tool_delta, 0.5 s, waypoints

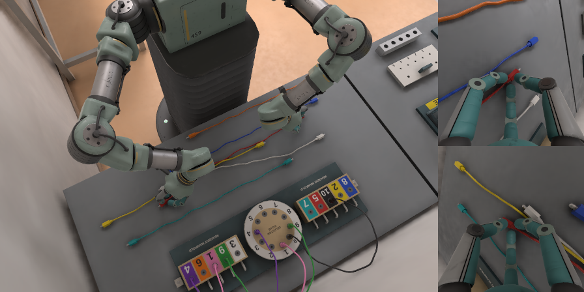R -166 1027 198, -47 84 -26, 73 54 42, 15, tips 0 -15 147, 13 8 147, -14 8 147. L 283 1026 488, 52 79 34, 66 -62 43, 15, tips 0 15 146, 13 -8 147, -13 -8 147. Base. Camera 1868, 0 94 35, 100 0 0

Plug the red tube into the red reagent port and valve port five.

R499502510500498499501t500501500i501500501m499500500 L500498510500501499502t500500500i501499500m499499500 B500500500
